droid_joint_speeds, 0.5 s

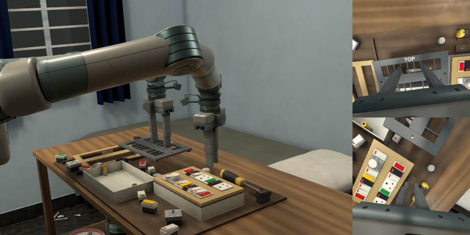R joints 103 26 -122 78 -72 67 -68, 711 -199 91, 0 0 -100, 92 39 0, 20. L joints 89 17 -93 83 -92 86 69, 666 39 112, 2 0 -100, 5 -100 0, 70. Torso joints 669. Base. Camera -80 -1215 544, 53 81 -23, 83 -56 -6

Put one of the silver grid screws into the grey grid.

[0.00, 0.00, 0.00, 0.00, 0.00, 0.00, 0.00, 0.84, -0.04, 0.02, -0.04, 0.73, -0.09, 0.00, 0.63, 0.52, 0.000, 0.000, 0.000, 0.000]
